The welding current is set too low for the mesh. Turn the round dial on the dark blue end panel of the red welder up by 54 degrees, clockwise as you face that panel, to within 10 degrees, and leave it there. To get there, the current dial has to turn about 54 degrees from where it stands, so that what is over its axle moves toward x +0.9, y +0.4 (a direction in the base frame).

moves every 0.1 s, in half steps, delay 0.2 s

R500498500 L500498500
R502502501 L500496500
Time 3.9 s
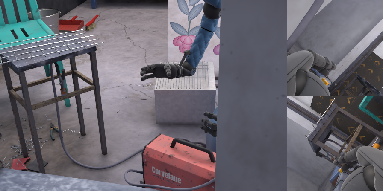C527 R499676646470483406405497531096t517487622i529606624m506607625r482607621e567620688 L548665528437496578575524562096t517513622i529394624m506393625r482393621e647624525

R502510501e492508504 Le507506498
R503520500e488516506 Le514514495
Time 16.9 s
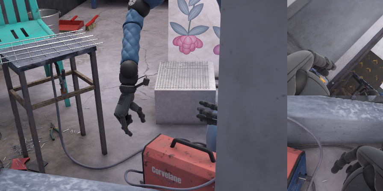C527 R477702579540592504428533439040t516507623i527585625m506543575r487540567e486605656 L546661540437496578575524562096t517513622i529394623m506393625r482393621e654628529

hold
hold
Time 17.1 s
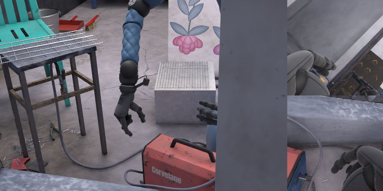C527 R477702579540592504428533439040t516507623i527585625m506543575r487540567e486605656 L546661540437496578575524562096t517513622i529394623m506393625r482393621e654628529

hold
hold
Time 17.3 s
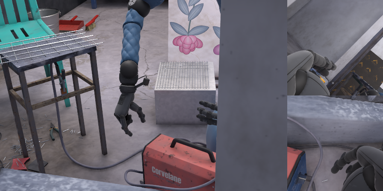C527 R477702579540592504428533439040t516507623i527585625m506543575r487540567e486605656 L546661540437496578575524562096t517513622i529394624m506393625r482393621e654628529

done
